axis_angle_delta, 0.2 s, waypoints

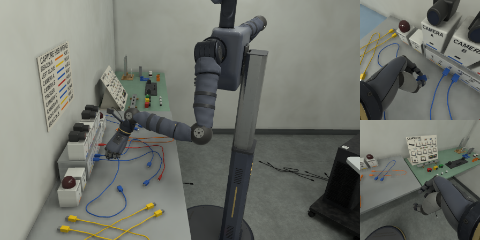R 265 -371 240, 19 49 -85, 93 -36 0, 17, tips 15 24 125, 15 70 125, 6 44 74, -10 40 66, -21 39 59. L 436 425 91, 35 -29 -89, -9 -96 28, 1, tips 15 -34 124, 16 -60 126, 6 -40 63, -9 -38 59, -20 -38 54. Base. Camera -221 1397 776, 30 -87 -40, -94 -34 5

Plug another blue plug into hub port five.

right position: 0.0 0.0 0.0; gripper: 1.7; thumb: 0.0 0.0 0.0; index: 0.0 0.0 0.0; middle: 0.0 -0.1 -0.1; ring: 0.0 0.0 0.0; little: 0.1 -0.1 -0.1
left position: 1.2 -2.0 -0.4; rotation: 0.29 -0.29 0.91 8.7; gripper: 0.0; thumb: 0.6 -3.9 -2.2; index: 0.9 4.1 -2.5; middle: 0.0 0.0 0.0; ring: 0.0 0.0 0.0; little: 0.0 0.0 0.0
base: 0.0 0.0 0.0
